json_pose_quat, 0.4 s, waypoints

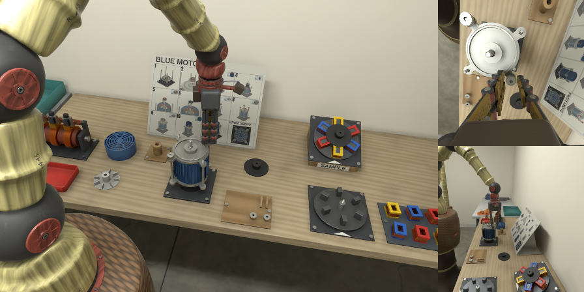R 584 0 982, 0 0 -100, 82 58 0, 26. Base. Camera -72 -399 1614, 66 36 -66, 51 -86 4
{"arm": {"position": [0.584, 0.000, 0.982], "rotation": [0.000, 0.460, 0.888, 0.000], "gripper": 0.026}, "base": [0.000, 0.000, 0.000]}

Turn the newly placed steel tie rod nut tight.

{"arm": {"rotation": [0.000, 0.135, 0.991, 0.000]}}
